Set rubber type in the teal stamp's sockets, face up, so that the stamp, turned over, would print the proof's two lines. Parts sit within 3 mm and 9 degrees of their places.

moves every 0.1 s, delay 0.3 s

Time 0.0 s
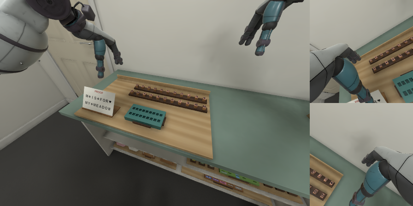C542 R592525352500600500527500596119t521486652i530630654m506630655e652523250 L452548359500600500474500404119t522514652i530370654m506370654e353550295 E516542

hold
B499501500
B497504500
B495508500
B492513500
B488518500
B485522500
B483525500
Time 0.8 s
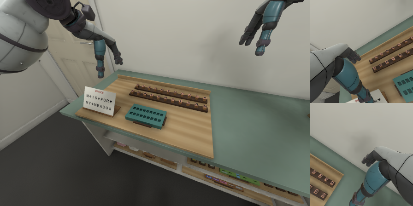C542 R592525352499600500527500596119t521486652i530630654m506630655e652523250 L452548359499600500474500404119t522514652i530370654m506370654e352550295 E516542

B481528500
B479531500
B478534501
B476536501
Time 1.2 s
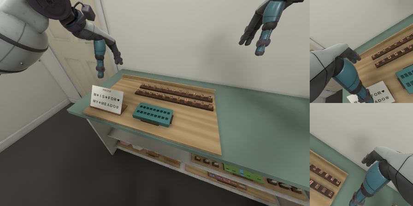C542 R592525352500600500527500596119t521486652i530630654m506630655e652523250 L452548359499600500474500404119t522514652i530370654m506370654e353550295 E516542

B475538500
B474539500
B474540500
B473540500
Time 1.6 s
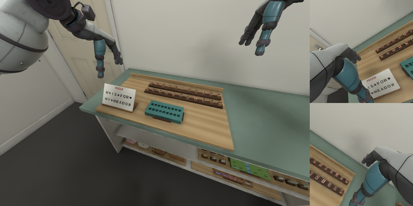C542 R592525352500600500527500596119t521486652i530630654m506630655e650523249 L452548359499600500474500404119t522514652i530370654m506370654e350550294 E516542

B473540500
B474539501
B475538501
B476536500
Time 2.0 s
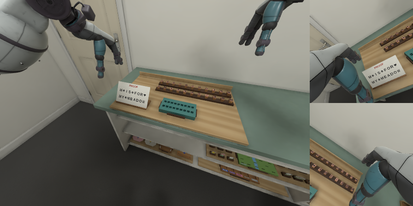C542 R592525352500600500527500596119t521486652i530630654m506630655e650523249 L452548359500600500474500404119t522514652i530370654m506370654e350550294 E516542

B477534500
B478532500
B480529500
B483526500
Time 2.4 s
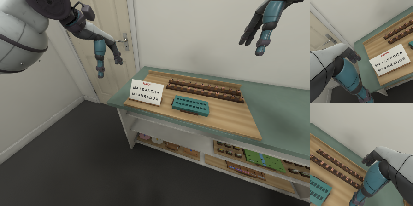C542 R592525352500600500527500596119t521486652i530630654m506630655e652523250 L452548359500600500474500404119t522514652i530370654m506370654e353550295 E516542

B485522500
B488519500
B491514500
B494510500
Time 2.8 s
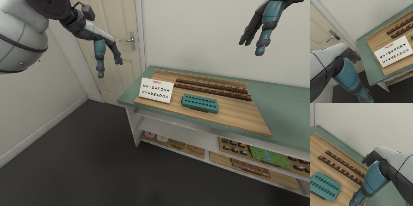C542 R592524352500600500527500596119t521486652i530630654m506630655e652523250 L452548359500600500474500404119t522514652i530370654m506370654e353550295 E516542

B496506500
hold
hold
hold
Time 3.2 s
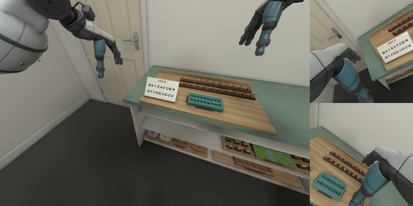C542 R592525352500600500527500596119t521486652i530630654m506630655e652523250 L452548359500600500474500404119t522514652i530370654m506370654e353550295 E516542

E493497
E470489
E438478
E408468
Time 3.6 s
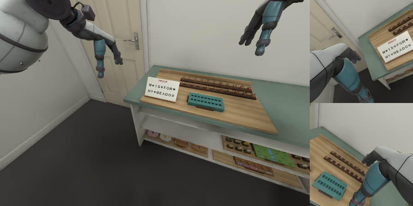C542 R592525352500600500527500596119t521486652i530630654m506630655e652523250 L452548358500600500474500404119t522514652i530370654m506370654e353550294 E516542

E395463
E403466
E432476
hold
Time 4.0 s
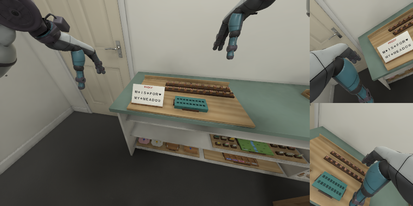C538 R566526366500600500508500600119t521486652i530630654m506630655e645524278 L428550346500600500493500400119t522514652i530370654m506370654e342552264 E505538

hold
hold
hold
hold
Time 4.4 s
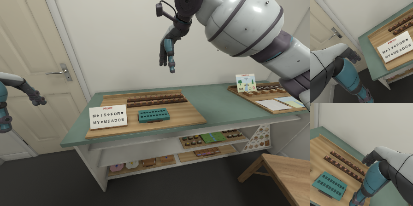C531 R514530378500600500474500597119t521486652i530630654m506630655e618528322 L391553313500600500527500404119t522514652i530370654m506370654e338555207 E485531

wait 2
Ri499500500m500495500
Ri496500500m500471496
Ri494500499m501438475
Ri493500499m502437452
Rm502459448
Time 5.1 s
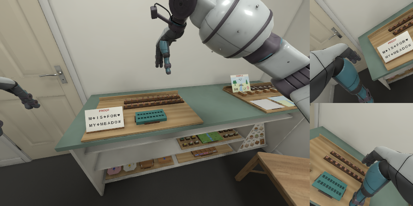C531 R513530379500600500473500596119t521486652i529630654m506627654e617528323 L390553312500600500528500404119t522514652i530370654m506370654e339555205 E484531

Rm502484468
hold
Rm501498493
hold
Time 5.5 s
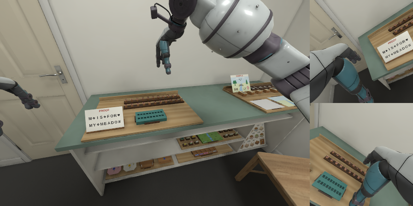C531 R513530379500600500473500596087t521486652i522629653m508558603e617528323 L390553312500600500528500404119t522514652i530370654m506370654e339555205 E484531

hold
hold
hold
hold
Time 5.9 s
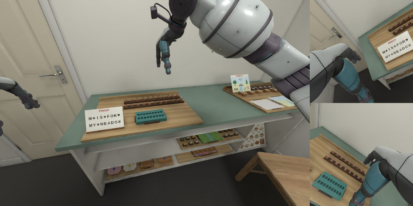C531 R513530379500600500473500596086t521486652i522629653m509555594e617528323 L390553312500600500528500404119t522514652i530370654m506370654e339555205 E484531

R503501502t500503501i500490502
R507502503499500500500t500506501i500486502
R514504506497500500500t500509501i500485501
R519506509496500500500t500510500i500488500
R524508512495499500500t500511500i500490500
R527509514494499501500t500511500i500490500
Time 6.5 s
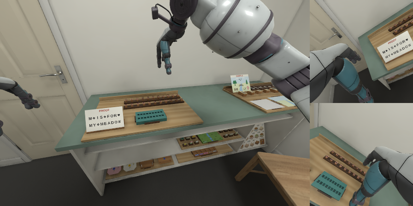C531 R515530379500600499473501596076t522491653i522618655m509555593e619528322 L390553312500600500528500404119t522514652i530370654m506370654e339555205 E484531

R529509515494499501500t500511500i500489500
R529510514494500500500t500511500i500489500e513505492
R528510514494500500500t500511500i500489500e512502492
R529509514494499500500t500511500i501489500
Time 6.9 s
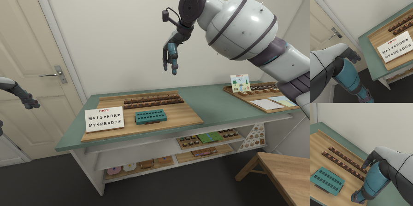C531 R523533383500600492472507596058t522502653i522606654m509555593e622531320 L390553312500600500528500404119t522514652i530370654m506370654e339555205 E484531

R529509514494499500500t500511500i501490500
R528510514494499500500t500510500i500496500
R528509514494500500500t500510500i500497500
R529510514494500500500t500499500
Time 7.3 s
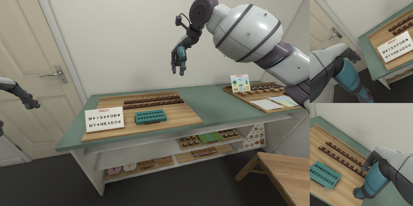C531 R537538390499598482471517594035t522517653i522591654m509555593e628534317 L390553312500600500528500404119t522514652i530370654m506370654e339555205 E484531

R529509514494499500500t500507499i501489498m500499497
R529509514494499500500t500501500i500499500m499500500
R528509514495500500500t500504500e504500497
R528510514495500500500t500503500i500500501m500500501e502499499
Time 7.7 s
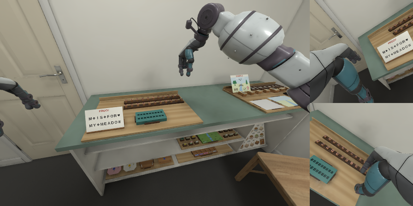C531 R547541394499597475470524593024t522526653i522587654m509555593e629535316 L390553312500600500528500404119t522514652i530370654m506370654e339555205 E484531

R525509512495499500500t501511498i502490498m500500497e502500498
R522507510496499500500t500502500i500501500m500499500
R516505507497500500500m500500501
R510503505498500500500
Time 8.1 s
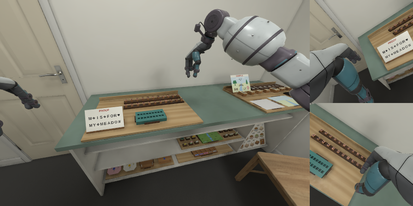C531 R560545400498594466469532590019t522530653i523583654m508554593e631535315 L390553311500600500528500404119t522514652i530370654m506370654e339555205 E484531

R504501503
hold
R500500500t500499500
hold
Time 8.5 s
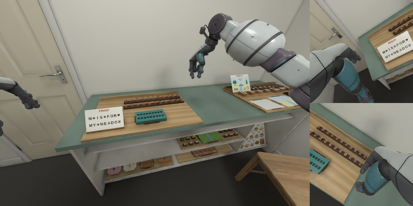C531 R566547403498593462469535588017t522532653i523584654m508554593e630536315 L390553312499600500528500404119t522514652i530370654m506370654e338555205 E484531

R500501500t500501500
R496503502503501500500
R490506505506503500500t500507499i500494499m500500498
R481513510507503499500t500502500i500498500m499500500
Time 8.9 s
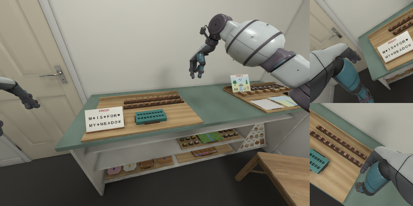C531 R566547403498593462468535588019t522531653i523585654m509554593e630536315 L390553312500600500528500404119t522514652i530370654m506370654e338555205 E484531

R473520516507503499500t500504499i500496499m500500499
R465526521507503499500t501509498i501491498m500500497
R461529524508503500500t500499500i500501500m500500501
R460531525508503500500t500502500i500498500m500500499e481511513
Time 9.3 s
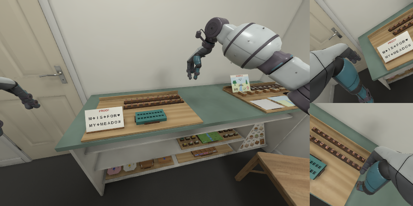C531 R559552407498596470472528592013t522535653i523582654m508554592e629538316 L390553312499600500528500404119t522514652i530370654m506370654e338555205 E484531

R460530525508503500500t499494502i499506502m500500502e480509513
R460530524508504500500m500500501
R460532524508504499500
R460532524508503499500t500498500m500500501
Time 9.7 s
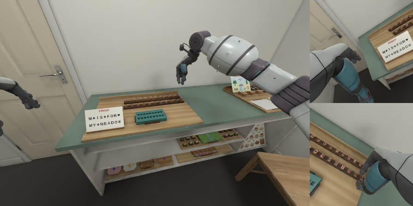C531 R545563417498598479476520595009t522538652i523579654m508554591e623542320 L390553312499600500528500404119t522514652i530370654m506370654e339555205 E484531

R460532524508503500500
R460533524509503500500
R462533523509503500500e473513511
R466533520508503499500e475513509
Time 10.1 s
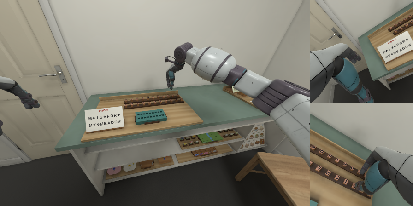C531 R529575427498599489481510598014t521534653i523583655m508554593e613546326 L390553311499600500528500404119t522514652i530370654m506370654e339555205 E484531

R472529517508503499500e479512507
R481525510508503500500e490512503
R490516505508503500500
R497507502506502500500
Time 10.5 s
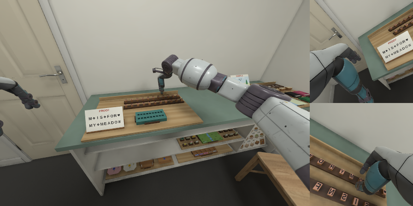C531 R514588436498600500485500599015t521533653i523583655m508554593e601552331 L390553312499600500528500404119t522514652i530370654m506370654e339555205 E484531

R499502500503501500500
hold
R500501500
R500502501
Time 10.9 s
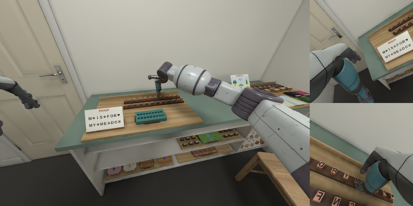C531 R510594439499600509489491599015t521533653i523583655m508554593e599555332 L390553312499600500528500404119t522514652i530370654m506370654e338555205 E484531

R500508501
R499515501
R500518500
R500515500
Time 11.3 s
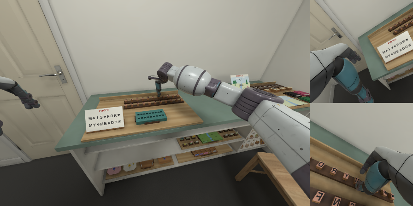C531 R510595439499600509489491599015t521533653i523583655m508554593e599556332 L390553312500600500528500404119t522514652i530370654m506370654e339555205 E484531

R501508500
hold
hold
hold
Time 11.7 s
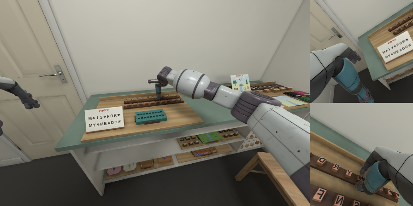C531 R510601439499600509489491599015t521533653i523583655m508554593e599559331 L390553311500600500528500404119t522514652i530370654m506370654e339555205 E484531

Rt500502500i500498500
Rt500505500i500495500
Ri501494500
Rt500504500i501494500
Rt500504500i501494500
Ri501494500
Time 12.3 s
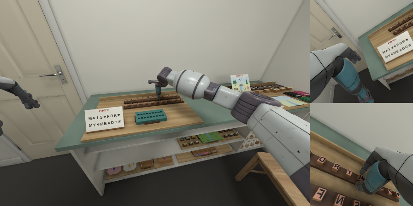C531 R510601439499600509489491599011t521536653i523580655m508554593e599559331 L390553312500600500528500404119t522514652i530370654m506370654e339555205 E484531

Rt500501499i500497499
Rt501505498i501494497m500500497
Rt501510497i501491496m500499496
hold
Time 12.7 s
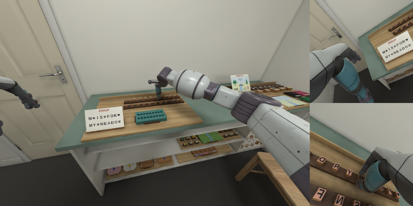C531 R510601439499600509489491599006t521538653i524575656m508554593e599559331 L390553312500600500528500404119t522514652i530370654m506370654e339555205 E484531

R499499500m500500496
R500495500m500500496
R500490499m500500496
R501482493m500500496
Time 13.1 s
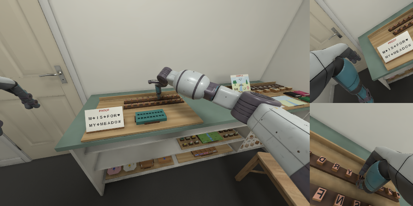C531 R510601439499600509489491599005t522539653i524574654m508553589e599559331 L390553312500600500528500404119t522514652i530370654m506370654e339555205 E484531

R501476485e511488497
R502475470m500500496e519488494
R503479457e526492490
R504487448m500501497e530496487
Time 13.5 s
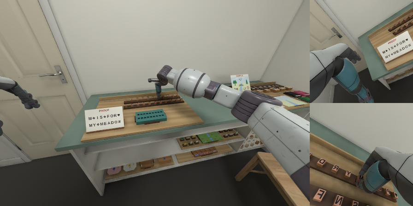C531 R510596437499600509489491599005t521539653i524574654m509554584e601556331 L390553311500600500528500404119t522514652i530370654m506370654e339555205 E484531

R505493446e528498487
R504498445e527500486
R504502445m500501498e525501486
R504505446e522501487
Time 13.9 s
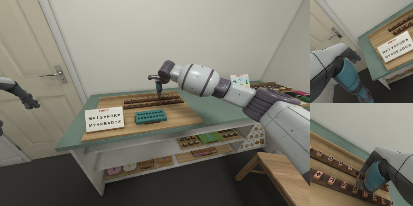C531 R511589422499600510489490599005t521539653i524574654m509554581e609554327 L390553312500600500528500404119t522514652i530370654m506370654e338555205 E484531

R504508450e519503488
R502511460e515504490
R502513472
R501513485
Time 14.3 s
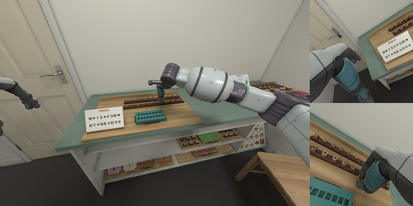C531 R513589400499599510489490599006t521539653i524574654m509556579e621555321 L390553312500600500528500404119t522514652i530370654m506370654e339555205 E484531

R500509495
R500505500
R500502501499500500500
hold
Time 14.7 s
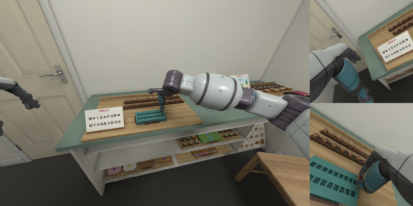C531 R514594387499600510489490599006t521539653i524574654m509556578e625557318 L390553312500600500528500404119t522514652i530370654m506370654e338555205 E484531

hold
R500503499
R499506499
R500507500
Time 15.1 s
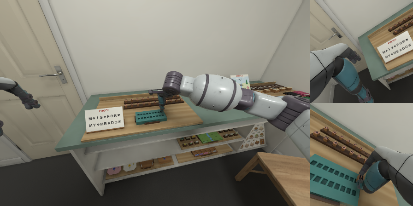C531 R514595387499600509489491599006t521539653i524574654m509556578e625557318 L390553312500600500528500404119t522514652i530370654m506370654e339555205 E484531

R500506500
R500505500
R500505500
hold
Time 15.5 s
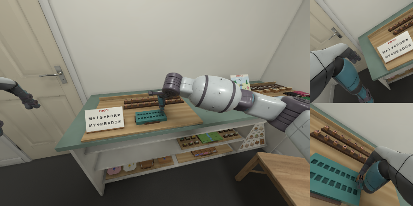C531 R514597387499600508489492599006t521539653i524574654m509556578e625558318 L390553312500600500528500404119t522514652i530370654m506370654e339555205 E484531

R500501500
hold
hold
R500501500t501505499i501496499
